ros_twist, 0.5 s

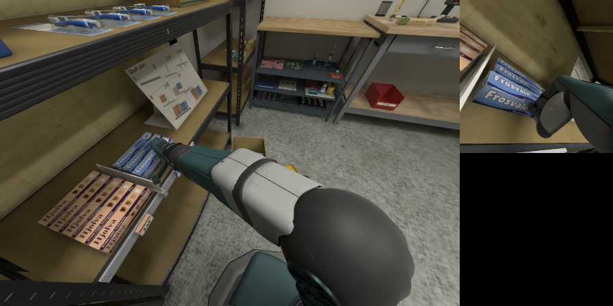R 166 662 667, 7 41 -91, 17 89 42, 0, tips 21 44 80, 17 46 124, 6 43 74. Base. Head 35 49. Camera 4 218 1129, 54 38 -75, 58 -81 0

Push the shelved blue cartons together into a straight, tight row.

twist: {linear: {x: -0.001, y: 0.005, z: 0.000}, angular: {x: 0.00, y: 0.00, z: 0.00}}
gripper: {position: 0.000}
thumb: {thumb_x: 0.000, thumb_y: 0.000, thumb_z: 0.000}
index: {index_x: -0.002, index_y: 0.005, index_z: 0.002}
middle: {middle_x: 0.000, middle_y: 0.000, middle_z: 0.000}
cmd_vel: {linear: {x: 0.000, y: 0.000}, angular: {z: 0.000}}
head: {pan: 0.00, tilt: 0.00}
